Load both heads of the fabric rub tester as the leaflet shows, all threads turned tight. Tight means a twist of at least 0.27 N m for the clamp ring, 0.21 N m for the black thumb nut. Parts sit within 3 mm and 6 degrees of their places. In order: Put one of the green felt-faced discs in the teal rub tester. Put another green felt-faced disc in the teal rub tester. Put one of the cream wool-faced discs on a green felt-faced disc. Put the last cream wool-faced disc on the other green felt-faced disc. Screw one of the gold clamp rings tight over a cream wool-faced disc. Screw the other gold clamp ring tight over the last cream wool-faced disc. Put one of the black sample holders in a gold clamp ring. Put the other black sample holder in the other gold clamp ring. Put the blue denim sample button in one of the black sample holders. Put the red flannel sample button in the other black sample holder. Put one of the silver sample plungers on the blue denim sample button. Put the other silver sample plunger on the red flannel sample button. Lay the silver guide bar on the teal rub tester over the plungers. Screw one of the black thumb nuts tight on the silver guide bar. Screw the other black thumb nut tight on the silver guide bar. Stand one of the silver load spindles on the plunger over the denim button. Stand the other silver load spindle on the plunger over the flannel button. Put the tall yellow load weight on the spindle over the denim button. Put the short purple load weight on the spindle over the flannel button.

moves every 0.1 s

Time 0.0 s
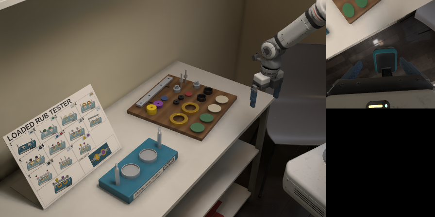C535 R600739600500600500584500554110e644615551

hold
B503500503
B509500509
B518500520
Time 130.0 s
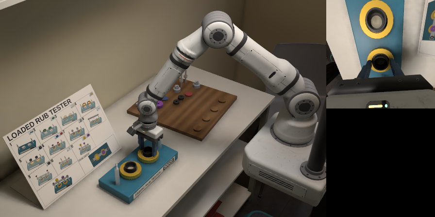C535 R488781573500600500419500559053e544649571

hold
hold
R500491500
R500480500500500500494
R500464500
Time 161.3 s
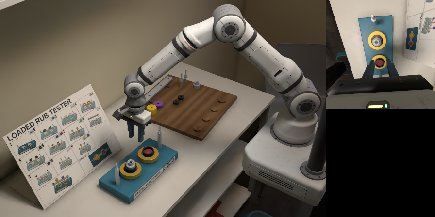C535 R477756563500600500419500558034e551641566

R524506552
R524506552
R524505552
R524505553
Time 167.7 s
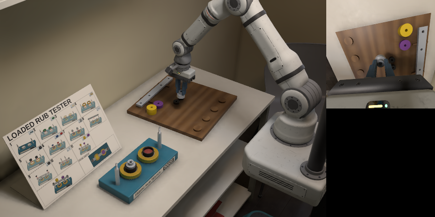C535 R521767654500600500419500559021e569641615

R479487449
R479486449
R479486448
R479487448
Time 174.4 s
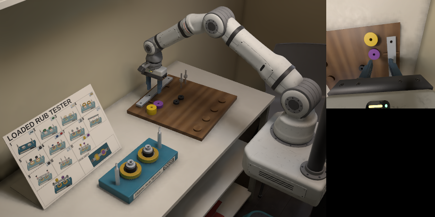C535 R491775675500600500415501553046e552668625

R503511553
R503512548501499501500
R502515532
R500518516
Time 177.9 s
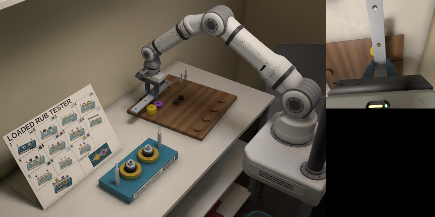C535 R489775659500600500415500553031e551663618

R494486445
R494486445500501500500
R495486445
R495486446499501500500
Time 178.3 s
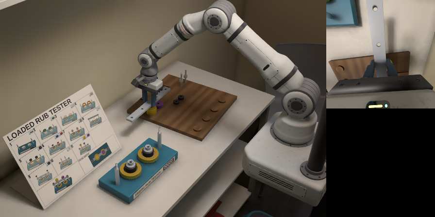C535 R487770636500600500416500554031e550653606

R495486446
R495486445500501500500
R495486445500501500500
R495485445
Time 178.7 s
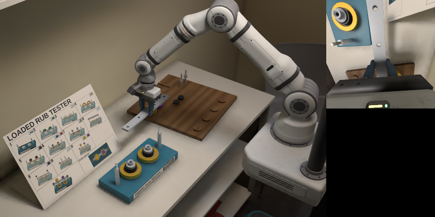C535 R485765613500600500417500555031e551646593

R494486446499501500500
R494486445
R495486445500501500500
R495486445500501500500
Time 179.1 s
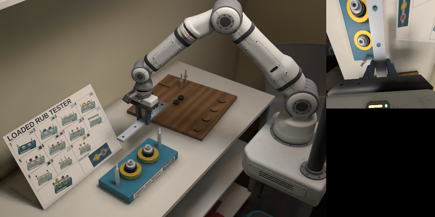C535 R483759591500600501418500557031e552641581

R495486445
R494486446499501501500
R495487447
R496490451500501500500
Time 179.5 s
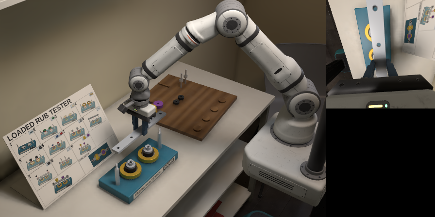C535 R481754569500600500418500558031e554639570

R497500466
R498510482
R499510495499500500500
R500504499
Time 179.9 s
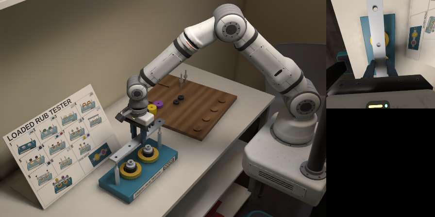C535 R480757562500600500419500558031e552640565

hold
hold
hold
R501507500
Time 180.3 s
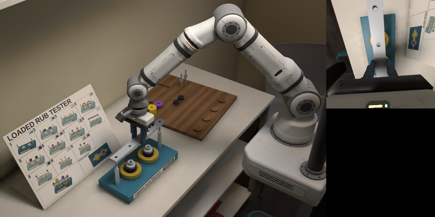C535 R480757562500600500419500558031e552640565

R501513500
R501514500
R500510500
R501512500
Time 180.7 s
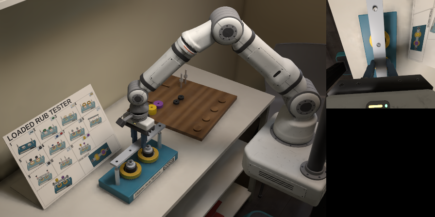C535 R480762562500600500419500558031e550643565

R501515500
R501515500
R501511500
R501506500
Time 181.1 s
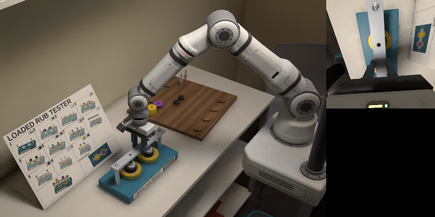C535 R480768562500600500419500558032e547645565

hold
R501501499
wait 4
R500499500
hold
hold
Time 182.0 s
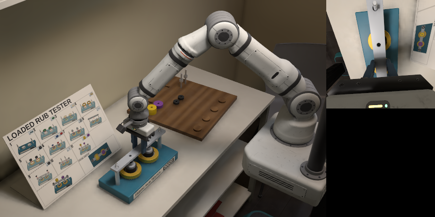C535 R480769562500600500419500558031e547646565

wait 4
R499500499
hold
hold
R500499500
hold
hold
hold
R500500500500500500510
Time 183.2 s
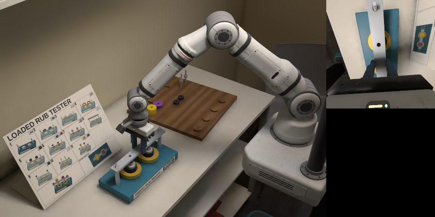C535 R480769561500600500419500558031e547646565

R500500500500500500508
hold
hold
hold
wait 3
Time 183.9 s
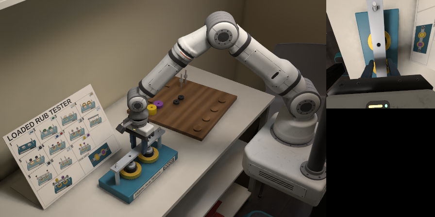C535 R480769561500600500419500558039e547646565

R500491500
R501480501
R502466504500499500500
R504461511500498500500
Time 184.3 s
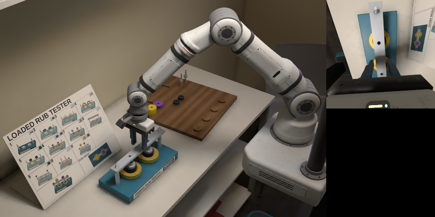C535 R480762562500600500418500558039e550642565

R509473528500495500500
R515492544500492500500
R518505553500491500500
R519509554500490500500
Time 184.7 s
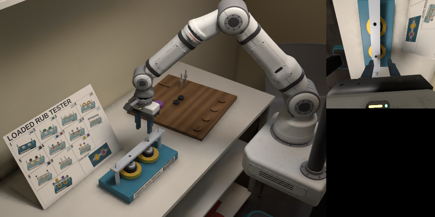C535 R485756578500600500413500550039e556637573

R519511553500490500500
R519511553500490500500
R518511554501491500500
R519511554501491500500
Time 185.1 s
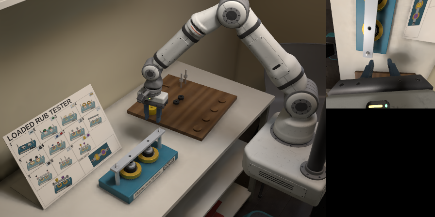C535 R493760600499600499407500537039e557637584

R519511554501490499500
R519511554500490499500
R518511553500490500500
R518511553501491500500
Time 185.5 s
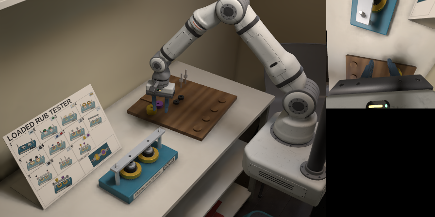C535 R500765622500600499403500524039e559639596

R519511553501491500500
R519511553501490500500
R519511554500490500500
R518511554500491500500
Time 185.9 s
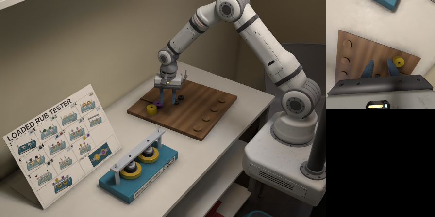C535 R508770644500600500400500510039e561644609

R518511554501491500500
R519512552501490500500
R518516548501491500500
R515521542500493500500
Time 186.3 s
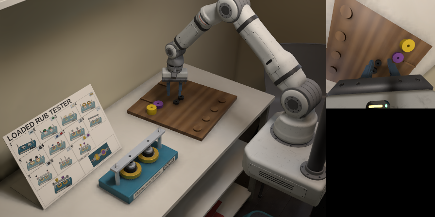C535 R515775666500600500400500497039e563651622

R509524527500495500500
R503523511
R500514502
hold
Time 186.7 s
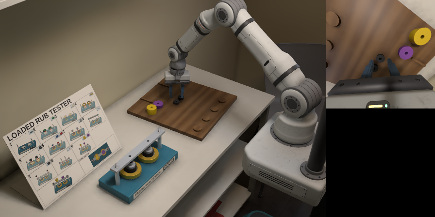C535 R517784673500600499400500492039e562658628

R500500500
hold
R500500499
hold
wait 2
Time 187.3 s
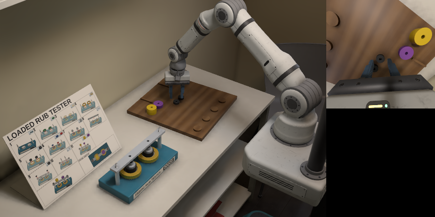C535 R517784673500600500400500492039e562658628

R500502500500495500500
R501505500500491500500
R501506500500488500500
R501507500500489500500
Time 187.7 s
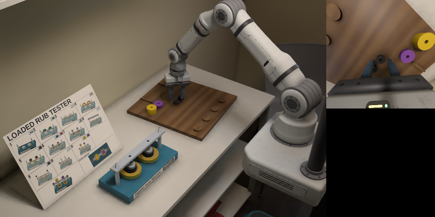C535 R517786673500600500402500480039e562659629

R500509500501493500500
R500511500501497500500
R500511499500499500500
R500510500
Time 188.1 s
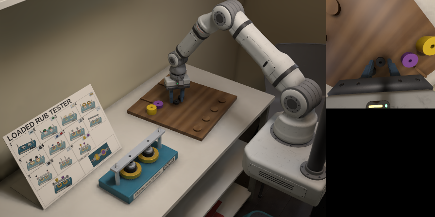C535 R517790673500600500403500475039e561661630

R500507500
R500504500
R500501500
hold
R500500500500500500480
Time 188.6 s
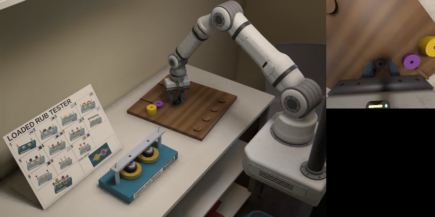C535 R517792673500600500403500475039e560663630

hold
hold
hold
hold
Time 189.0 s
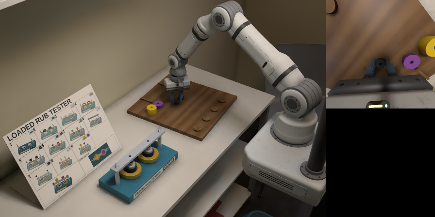C535 R517792673500600500403500475029e560663630

hold
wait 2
R500491500
R499482498
R494476485500496500500
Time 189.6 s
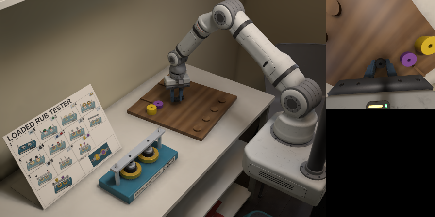C535 R517787672500600500403500475029e561661629

R488477470500492500500
R483480457500488500500
R480484451500487500500
R479487448500486499500
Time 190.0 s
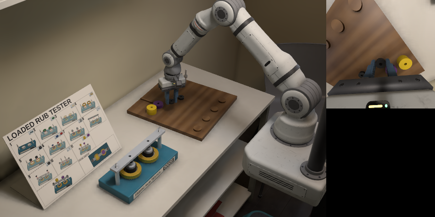C535 R510780654500600501409500459029e559652619

R478488448499486499500
R478488448499485500500
R478487449499486501500
R479487448500486500500
